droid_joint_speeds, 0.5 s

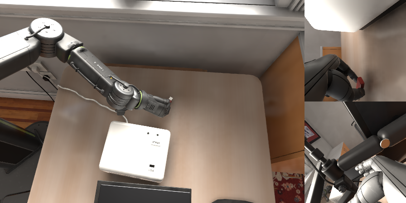R joints 59 48 -27 126 104 -62 80, 394 -53 415, -39 87 -29, 92 37 -14, 81, tips 13 -10 103, 18 89 104, 3 90 105, -11 90 102, -24 88 86. L joints -45 58 34 100 17 -46 12, 343 667 27, -9 65 -76, -99 -16 -2, 6, tips 12 -26 104, 13 -51 105, 6 -38 53, -8 -35 48, -18 -34 43. Torso joints 593. Camera 545 460 781, -30 22 -93, 64 76 -3

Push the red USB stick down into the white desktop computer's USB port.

[0.01, 0.00, 0.00, 0.00, 0.00, 0.00, 0.00, 0.00, 0.000, 0.000, 0.000, 0.000, 0.000, 0.000, 0.000, 0.000, 0.000, 0.000, 0.000, 0.000, 0.000, 0.000, 0.000, 0.18, 0.02, 0.31, 0.03, 0.68, 0.08, 0.20, 1.00, 0.000, 0.004, 0.001, 0.000, -0.006, 0.004, 0.000, 0.002, 0.007, 0.002, -0.001, 0.003, 0.000, 0.001, 0.003, -0.002]
